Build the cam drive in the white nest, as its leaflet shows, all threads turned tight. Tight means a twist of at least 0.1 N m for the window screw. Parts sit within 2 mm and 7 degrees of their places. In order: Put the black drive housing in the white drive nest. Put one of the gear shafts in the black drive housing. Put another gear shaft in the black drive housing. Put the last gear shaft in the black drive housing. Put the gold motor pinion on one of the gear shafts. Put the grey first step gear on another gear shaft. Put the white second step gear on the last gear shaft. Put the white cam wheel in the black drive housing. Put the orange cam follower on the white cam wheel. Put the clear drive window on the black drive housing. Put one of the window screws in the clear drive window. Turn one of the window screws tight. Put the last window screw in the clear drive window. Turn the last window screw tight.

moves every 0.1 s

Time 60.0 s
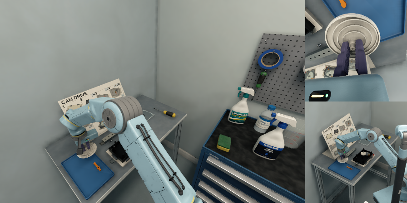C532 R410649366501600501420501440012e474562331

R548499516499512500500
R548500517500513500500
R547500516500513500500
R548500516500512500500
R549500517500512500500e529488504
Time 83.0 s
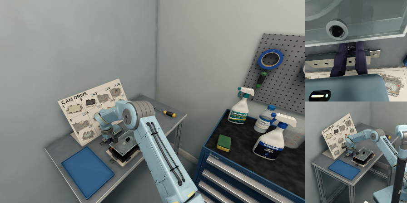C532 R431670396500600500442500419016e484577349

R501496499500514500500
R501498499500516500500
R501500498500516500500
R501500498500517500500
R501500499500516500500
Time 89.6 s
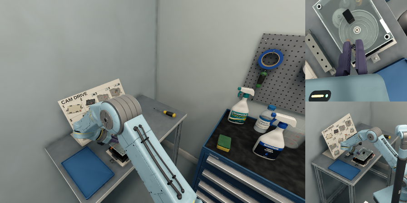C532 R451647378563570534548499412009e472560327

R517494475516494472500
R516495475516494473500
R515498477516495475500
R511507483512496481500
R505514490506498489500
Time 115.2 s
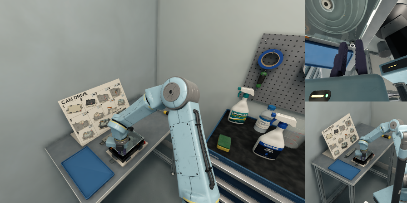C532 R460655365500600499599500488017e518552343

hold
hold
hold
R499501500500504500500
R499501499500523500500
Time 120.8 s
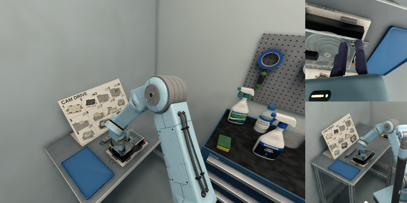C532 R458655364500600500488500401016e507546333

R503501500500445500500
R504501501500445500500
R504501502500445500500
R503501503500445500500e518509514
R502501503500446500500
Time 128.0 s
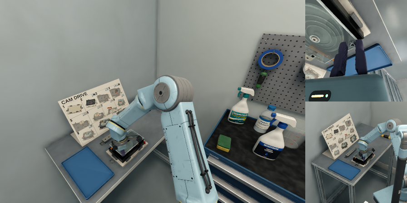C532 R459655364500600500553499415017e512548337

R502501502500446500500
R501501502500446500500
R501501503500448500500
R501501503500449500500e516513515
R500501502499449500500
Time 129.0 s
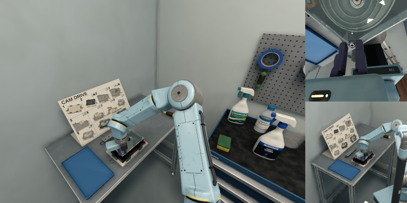C532 R459655366500600500591500542016e525557348

R499501500
R498501500500501500492
R498501500500501500492
R499501500500501500485
hold
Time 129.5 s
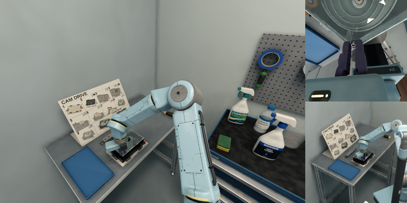C532 R459655366500600499591500542010e524558349

R500501500500504500500
R500501499500522500500e486487487
R500501498500543500500e478480480
R500501498500553500500
R500501498500554500500
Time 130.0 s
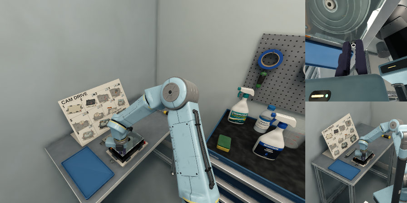C532 R459655365500600499600500491010e518552343

R499501498500555500500
R499501498500555500500
R498501498500555500500
R497501498500554500500
R497500499500556500500
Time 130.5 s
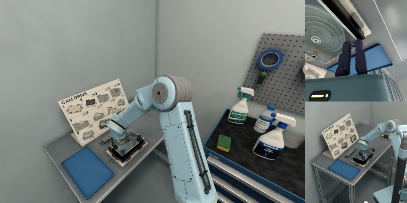C532 R458655364500600499534500406010e510547336

R497500500500555500500
R497500501500540500500
R498500501500517500500
hold
hold
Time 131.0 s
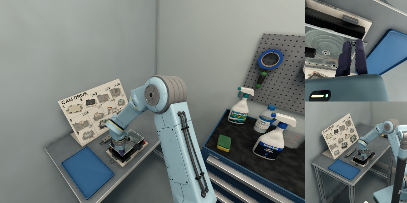C532 R458655364500600499488499401009e506545332

R500500501500500500510
R500500501500500500507
hold
hold
R500497501
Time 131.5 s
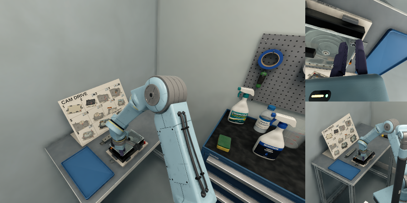C532 R458655364500600499488499401017e506545332

R500488502500499500500
R502482508501495500500
R507487525501485500500
R511497540500476500503
R513501547499473500500
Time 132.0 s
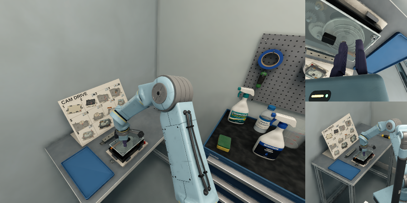C532 R461650377500600500514500401019e511547335

R513500546500473500500
R513500547500472500500
R514501548500472500500
R513501547500473500500
R512503544501474500500
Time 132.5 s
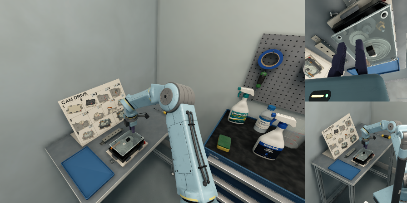C532 R467650400500600499557499418019e517559349

R511513541501476500500
R509522531500481500500
R505524517500490500500
R501520505
R499510499
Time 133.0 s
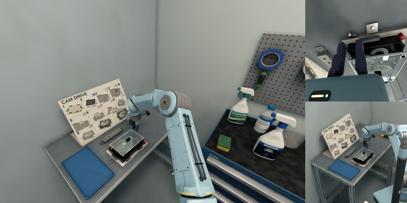C532 R471660413501600499577499436020e518572358

hold
hold
hold
R500506500500499500506
R500513500
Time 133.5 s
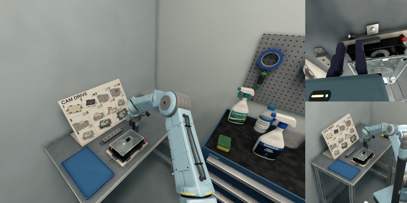C532 R471662413501600500578499437025e518572358

R499516500e503511506
R499515500e502510505
R500513500
R500510500
R500508500
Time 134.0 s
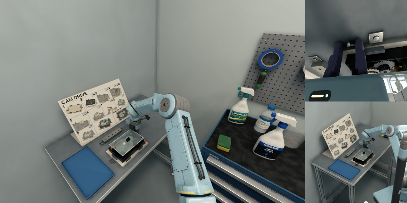C532 R471669413501600500578499437025e518577361

R499506501
R499503501
hold
R500500500500500500474
hold
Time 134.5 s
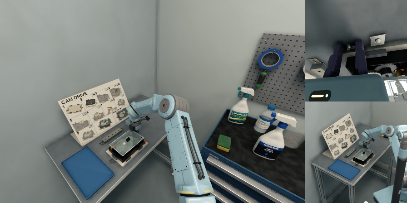C532 R471670414501600500578499437024e518578361

hold
hold
hold
hold
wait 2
R500497500500506500500
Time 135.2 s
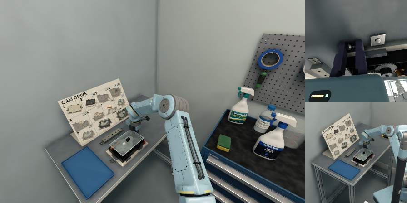C532 R471670413501600500578499437017e518578361

R500495501500511500500
R500496502500514500500
R501499502500517500500
R501500502500518500500
R501500502500518500500
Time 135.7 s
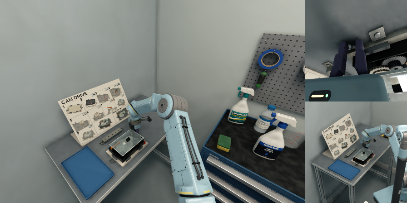C532 R471669414500600500555499416017e517576360

R500500502500517500500
R500500502500517500500
R500500502500517500500
R501500502501517500500
R501500502501518500500
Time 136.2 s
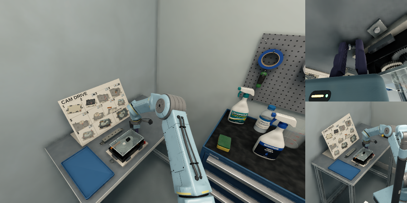C532 R471669416500600500524500403017e514576360

R500500502500518500500
R500500503500517500500
R500500502500517500500
R500500502500517500500
R501500502500517500500
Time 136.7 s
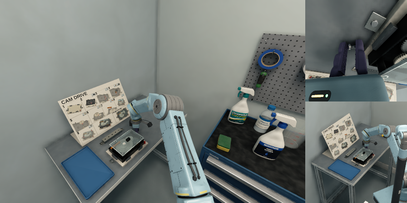C532 R471669417500600500491500400017e512576359

R501500502500517500500
R500500502500517500500
R500502502500513500500
R500505501500508500515
R500504501500504500500
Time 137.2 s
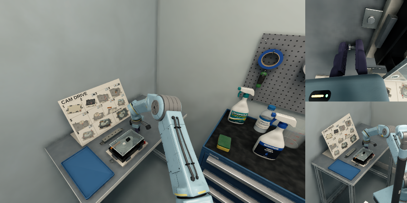C532 R471670418500600500468500405019e510576359

R500501500
hold
hold
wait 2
R500498500
R500489500
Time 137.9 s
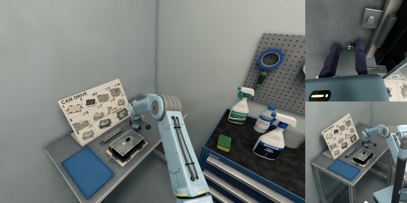C532 R471669418500600500468500405032e510576359

R500477499
R500464499
R500458500500497500487
R501465502499488501500e509488494
R502478502499479502500e512496500
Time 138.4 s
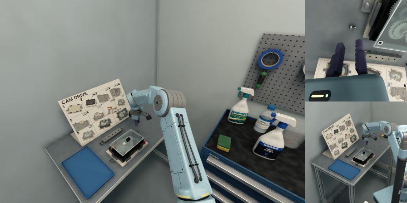C532 R472652418500600500475500403022e512568355

R503491504499472502500e512502503
R502497504500468502500
R502501504499468503500
R503501504499468503500
R503500504499468503500
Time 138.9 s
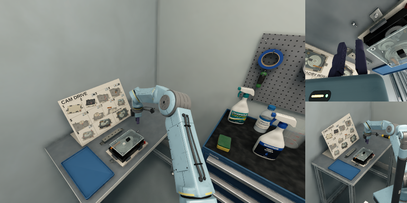C532 R473650420495600497538499407019e518571357

R503501504500469502500
R503510503500472502500
R502518502499477502500
R501523502499487501500
R500523501500495501500
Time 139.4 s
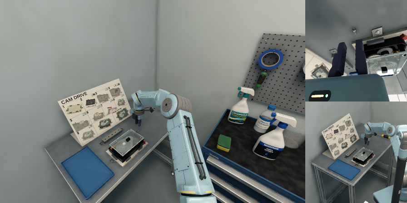C532 R474658421494600493571499429019e520577361

R500514500
hold
R500500500
hold
R500502499
R500508498
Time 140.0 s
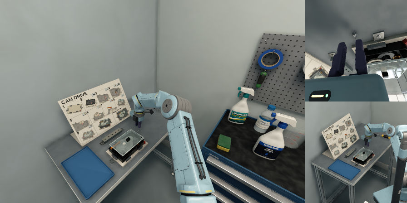C532 R474660421494600494571500430019e521579362

R500515498
R499517498
R499515498
R499512499
R500510500
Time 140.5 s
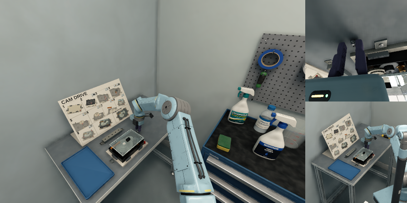C532 R474667420494600494571500430019e521582364

R500507500
R499505501
R499503501
hold
R499502501500500500481
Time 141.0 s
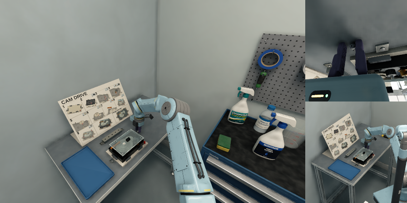C532 R474670421494600493571500430019e520584364

hold
hold
R500502500
hold
hold
R500493500
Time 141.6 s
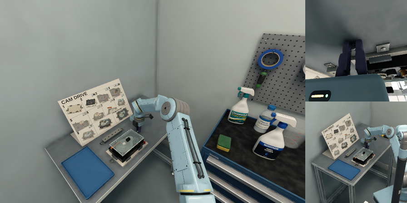C532 R474670421494600494571500430009e520584364

R500481500
R500465500501500499500
R500457499501501497500e499478489
R498461497504504491500
R496473495507509483500
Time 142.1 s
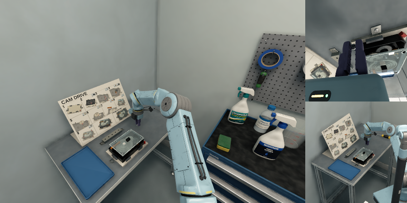C532 R474655420497600495570499429009e518574359

R493485492509512476500
R493493491511513472500
R494497491512514471500
R494496490512514471500
R494496490511514471500
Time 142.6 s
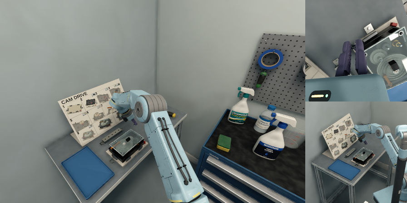C532 R470648416547587510545486412009e493572351

R493496489512514470500
R492496489512514470500
R492495488512514471500
R491495488511514471500
R491497488511514472500
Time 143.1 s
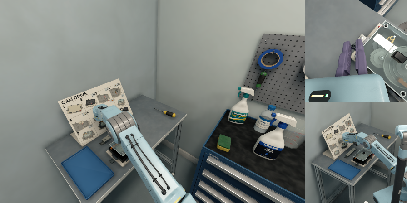C532 R467645410587548507513492401009e466591344

R492507491508510479500
R495515494505506487500
R498512497
hold
hold
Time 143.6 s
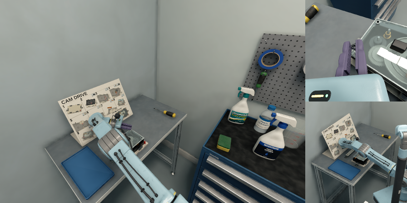C532 R464648407596528501501499400009e459608342

hold
R501504500
R501506500
R501506500
R500505499
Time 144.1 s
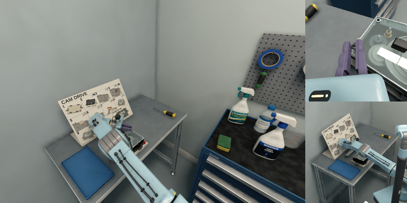C532 R465650407596528501501499400009e459609342

R500504500
R500503500
R500503500
R500503500
hold
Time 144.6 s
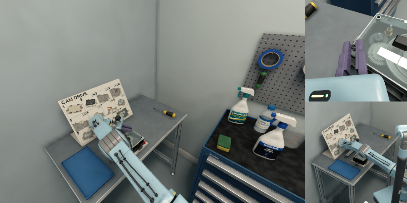C532 R464652407596528501501499400009e459610343

hold
hold
R500501500
R500502500500500499510
R500501500500500499509
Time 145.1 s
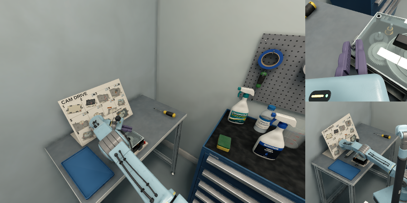C532 R465653407596527501501499400013e459610343

R500500500500500500500
hold
hold
R500500498
R500498497
R500493497500500503500
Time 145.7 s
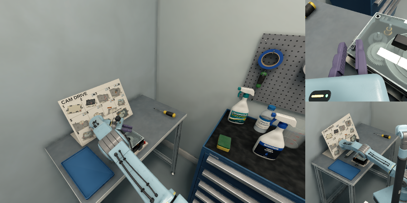C532 R465652406596528501501499400018e458609342

R500489499500500507500
R500492500500500515500e516466506
R498497501500500523500
R498498500500500528500
R497499499500500529500
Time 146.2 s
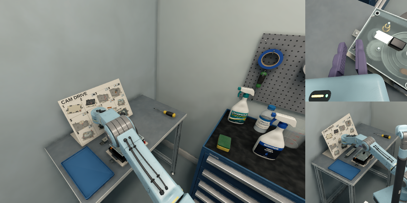C532 R464649406585552501502499400018e468590345

R498500500500500529500
R500500500500500529500
R500500500500500529500
R500500500500500529500
R500501501500500529500
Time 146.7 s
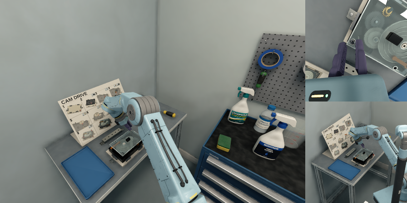C532 R463650406541591501502500400018e491570349

R501501501500501529500
R501503501499501526500
R501506500499500521500
R500511500500500513500e525501507
R501513500e512506507
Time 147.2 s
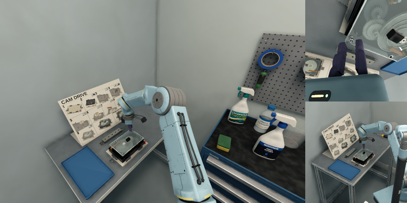C532 R463651406502600500502500400018e512564352

R501510501e503505504
hold
hold
hold
R500501501
R500500503500500500481
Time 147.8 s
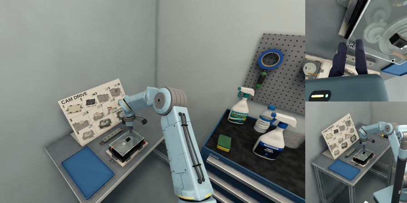C532 R463655406500600500501500400018e513565353

hold
hold
hold
R500501500500503500500
R499501500500522500500
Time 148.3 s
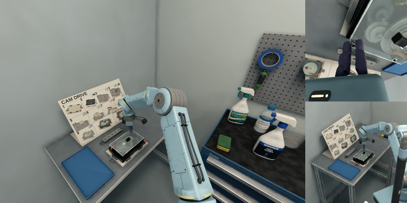C532 R463654407500600500500500400009e512565353

R499501500500542500500
R498501500500553499500
R498501501500556499500
R499501501500556500500
R499501502500555500500
